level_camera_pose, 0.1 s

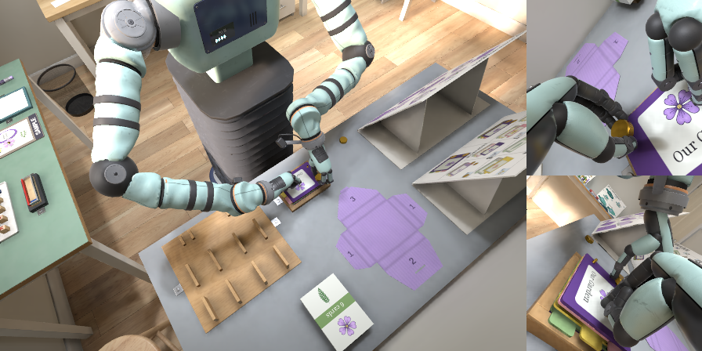R 17 787 412, 37 91 21, 79 -42 45, 0, tips 18 37 68, 14 42 105, 5 37 63. L 97 780 435, 1 100 0, -56 0 83, 17, tips 14 -23 104, 20 -52 105, 5 -54 105. Base. Camera 819, -8 86 50, 100 9 0
R504697353537591521579458545000t500500500i500500500m500500500 L524695359501600500444500583017t500500500i500500500m500500500 B500500500

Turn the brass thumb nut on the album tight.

Rt500501500i499505501 L525695359500600500486500599003t498492498i499504499m500506498
